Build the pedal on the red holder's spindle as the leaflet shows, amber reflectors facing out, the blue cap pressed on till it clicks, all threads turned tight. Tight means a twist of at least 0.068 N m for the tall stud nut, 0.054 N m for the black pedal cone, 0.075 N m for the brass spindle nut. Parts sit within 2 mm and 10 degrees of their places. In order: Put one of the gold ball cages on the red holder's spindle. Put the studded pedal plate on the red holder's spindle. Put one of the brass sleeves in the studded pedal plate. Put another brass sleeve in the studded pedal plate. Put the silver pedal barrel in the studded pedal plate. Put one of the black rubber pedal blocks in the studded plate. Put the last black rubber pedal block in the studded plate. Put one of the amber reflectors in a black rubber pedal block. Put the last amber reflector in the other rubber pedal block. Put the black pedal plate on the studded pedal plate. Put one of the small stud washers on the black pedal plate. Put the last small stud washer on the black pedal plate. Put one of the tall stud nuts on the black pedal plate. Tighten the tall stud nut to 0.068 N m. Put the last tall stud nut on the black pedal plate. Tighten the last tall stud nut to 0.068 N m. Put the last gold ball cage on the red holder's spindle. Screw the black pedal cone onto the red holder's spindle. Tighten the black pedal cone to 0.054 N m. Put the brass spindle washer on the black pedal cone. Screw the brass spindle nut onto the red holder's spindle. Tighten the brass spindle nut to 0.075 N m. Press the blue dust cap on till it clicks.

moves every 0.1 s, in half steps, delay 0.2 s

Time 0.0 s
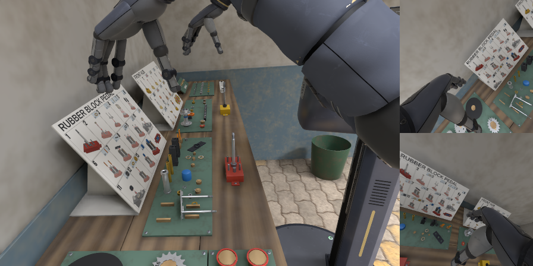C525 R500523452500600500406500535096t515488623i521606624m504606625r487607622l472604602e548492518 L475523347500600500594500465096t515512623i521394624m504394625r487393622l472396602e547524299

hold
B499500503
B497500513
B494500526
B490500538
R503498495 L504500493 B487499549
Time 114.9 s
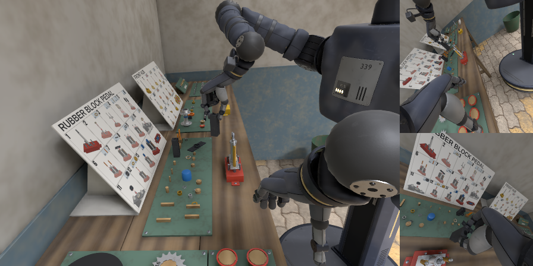C525 R509566422500600500408500539009t515530624i515562625m507545562r490542556l478542551e526497490 L534579323499600500521500402096t515512623i521394624m504394625r487393622l472396602e605565293

R538480496498466499500
R535480496501468498500
R528486496501474498500
R521496497500480500500e498510515
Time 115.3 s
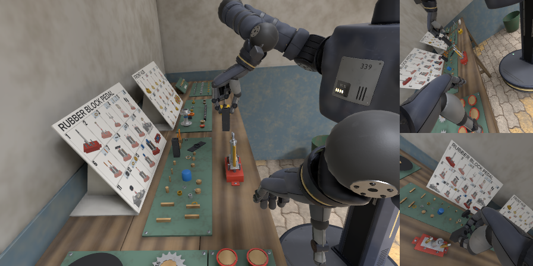C525 R517562421500600500401500514009t515530624i515562625m507545562r490542556l478542551e529494495 L534579322499600500521500402096t515512623i521394624m504394625r487393622l472396602e605565293

R513508499498488499500
R504516500
R502514501
hold
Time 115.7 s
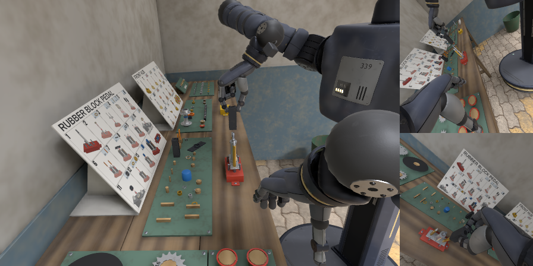C525 R520563420500600500400500504009t515530624i515562625m507545562r490542556l478542551e528497497 L534579323499600500521500402096t515512623i521394624m504394625r487393622l472396602e605565293

hold
hold
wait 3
R498500499
R497502501
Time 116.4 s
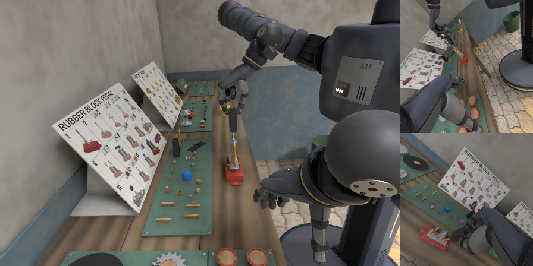C525 R520563420501600500400501504009t515530624i515562625m507545562r490542556l478542551e528497497 L534579322499600500521500402096t515512623i521394624m504394625r487393622l472396602e605565293

R497504501
R499506502
R500512500
R502516501
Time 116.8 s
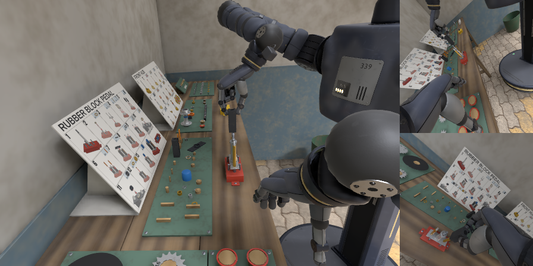C525 R520564420501600500400501504009t515530624i515562625m507545562r490542556l478542551e528497497 L534579322499600500521500402096t515512623i521394624m504394625r487393622l472396602e605565293

R500518500
R500516500
R502512501
R502508501
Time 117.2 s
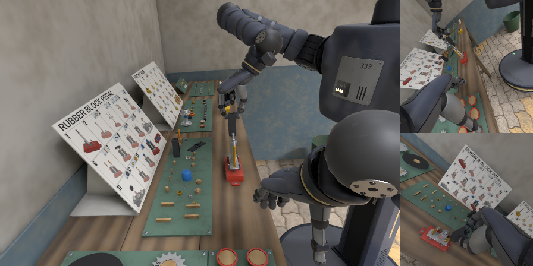C525 R520568420501600500400501504009t515530624i515562625m507545562r490542556l478542551e526499496 L534579322499600500521500402096t515512623i521394624m504394625r487393622l472396602e605565293

R500506500
R500506500
hold
hold
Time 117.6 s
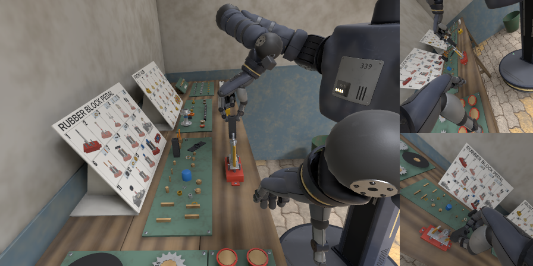C525 R520569421501600500400501504009t515530624i515562625m507545562r490542556l478542551e526500496 L534579322499600500521500402096t515512623i521394624m504394625r487393622l472396602e605565293

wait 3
R500508500501498503500
R502520501501496503500
R502538504
R501552506
